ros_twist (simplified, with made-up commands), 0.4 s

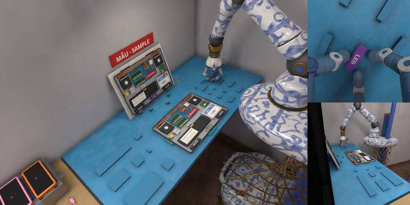R 481 -139 25, 0 0 -100, 100 -1 0, 31, tips 0 -23 146, 21 12 146, -21 12 147. Base. Camera 4 794 775, 56 -49 -67, -74 -67 -12

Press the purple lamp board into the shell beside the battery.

twist: {linear: {x: 0.000, y: 0.000, z: 0.000}, angular: {x: 0.00, y: 0.00, z: 0.00}}
gripper: {position: 0.022}
thumb: {thumb_x: 0.000, thumb_y: 0.013, thumb_z: 0.000}
index: {index_x: -0.010, index_y: -0.005, index_z: 0.000}
middle: {middle_x: 0.010, middle_y: -0.008, middle_z: 0.000}
cmd_vel: {linear: {x: 0.000, y: 0.000}, angular: {z: 0.000}}
